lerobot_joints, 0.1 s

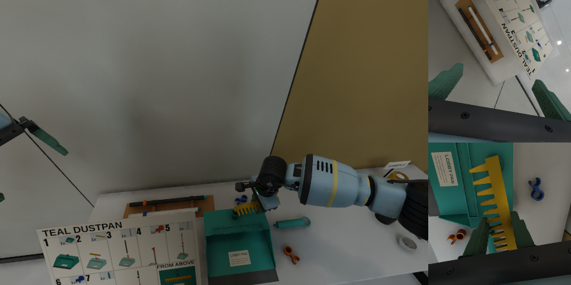R joints 75 36 -89 99 -115 75 -41, 435 -157 147, 5 4 -100, 96 28 6, 34. L joints 78 81 -39 127 105 -102 99, 326 358 477, 16 -16 -97, -76 61 -22, 110. Torso joints 506. Base. Head 0 41. Camera 112 0 739, 75 0 -66, 0 -100 0
{"right_j1.pos": 74.6, "right_j2.pos": 36.4, "right_j3.pos": -89.5, "right_j4.pos": 99.1, "right_j5.pos": -114.8, "right_j6.pos": 75.5, "right_j7.pos": -41.3, "right_grip.pos": 31, "left_j1.pos": 78.1, "left_j2.pos": 81.0, "left_j3.pos": -39.1, "left_j4.pos": 127.2, "left_j5.pos": 105.2, "left_j6.pos": -101.9, "left_j7.pos": 99.4, "left_grip.pos": 100, "t1.pos": 506.4, "forward.pos": 0.0, "left.pos": 0.0, "turn_left.pos": 0.0, "pan.pos": 0.1, "tilt.pos": 41.3}

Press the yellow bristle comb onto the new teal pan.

{"right_j1.pos": 72.5, "right_j2.pos": 32.4, "right_j3.pos": -90.2, "right_j4.pos": 104.3, "right_j5.pos": -118.2, "right_j6.pos": 79.3, "right_j7.pos": -27.2, "right_grip.pos": 22, "left_j1.pos": 78.2, "left_j2.pos": 81.0, "left_j3.pos": -39.1, "left_j4.pos": 127.2, "left_j5.pos": 105.1, "left_j6.pos": -101.9, "left_j7.pos": 99.4, "left_grip.pos": 100, "t1.pos": 506.4, "forward.pos": 0.0, "left.pos": 0.0, "turn_left.pos": 0.0, "pan.pos": 0.1, "tilt.pos": 41.3}
